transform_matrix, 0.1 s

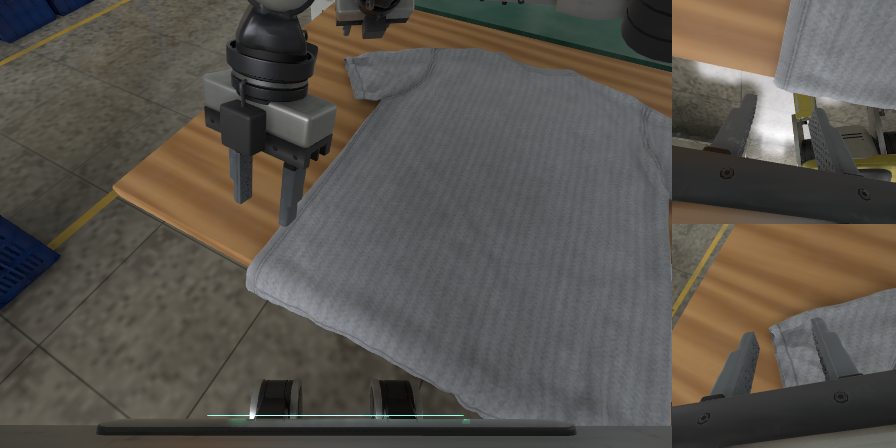R 714 -48 91, 71 6 -70, 9 -100 0, 50. L 321 78 96, -29 18 -94, -50 -87 -1, 50. Base. Head 0 57. Camera 110 1 376, 54 0 -84, 0 -100 0
right matrix: 0.697 0.091 0.711 0.714 0.066 -0.996 0.063 -0.048 0.714 0.003 -0.700 0.091; gripper: 0.050
left matrix: 0.815 -0.499 -0.295 0.321 -0.467 -0.867 0.175 0.078 -0.343 -0.005 -0.939 0.096; gripper: 0.050
base: 0.000 0.000 0.000
head: 0.001 0.995

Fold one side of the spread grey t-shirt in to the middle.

right matrix: 0.696 0.092 0.712 0.713 0.066 -0.996 0.064 -0.050 0.715 0.002 -0.699 0.091
left matrix: 0.815 -0.499 -0.295 0.321 -0.467 -0.866 0.177 0.077 -0.344 -0.006 -0.939 0.096
base: -0.001 0.001 0.014
head: 0.000 0.993
